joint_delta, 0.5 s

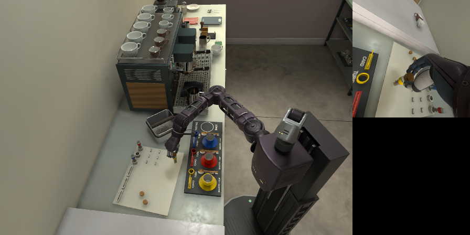R joints 70 84 -70 116 89 -53 -4, 440 -291 124, 1 -1 -100, 82 57 0, 18, tips 12 24 104, 20 54 105, 5 56 105, -8 35 47, -18 35 43. Torso joints 692. Base. Camera 550 422 1208, -13 -66 -74, -96 28 -8

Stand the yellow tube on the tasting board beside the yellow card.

R462545490649527536437486t501512497i499493498m500493497r500500500l501499501 B500500500
